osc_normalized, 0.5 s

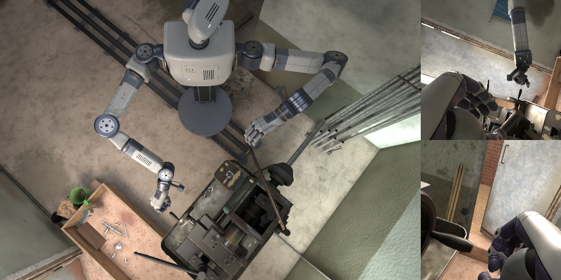R 733 -190 163, 50 15 -85, 71 -64 30, 0, tips 12 24 122, 19 33 94, 6 35 88, -10 32 83, -21 33 77. L 440 210 458, 54 -22 -81, -14 93 -34, 27, tips 16 -27 124, 21 -68 125, 4 -70 125, -12 -70 122, -27 -72 109. Camera 616 36 1408, -18 0 -98, 2 100 0

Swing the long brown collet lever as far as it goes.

[-0.237, -0.096, 0.236, 0.129, -0.046, 0.046, -0.36, 0.018, -0.107, 0.012, 0.011, 0.324, 0.187, -0.006, 0.307, 0.225, -0.012, 0.337, 0.232, -0.040, 0.324, 0.191, 0.135, -0.053, -0.202, 0.000, 0.000, 0.000, 0.38, -0.011, 0.074, 0.022, 0.000, -0.030, 0.016, 0.000, -0.010, 0.006, 0.000, 0.000, 0.000, 0.000, 0.000, 0.000]
